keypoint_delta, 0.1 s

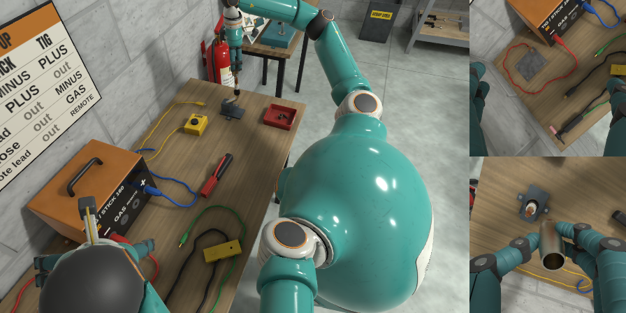R -19 575 893, 0 100 0, 14 0 -99, 14, tips 0 -15 144, 12 16 146, -12 16 146. L -222 417 149, -45 80 41, 88 31 36, 126, tips 0 75 145, 12 -74 147, -12 -74 147. Base. Camera 840, -3 78 63, 100 3 0

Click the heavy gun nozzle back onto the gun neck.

R502517530502500488498501514t500534479i500471485m500471485 L500500500 B500500500
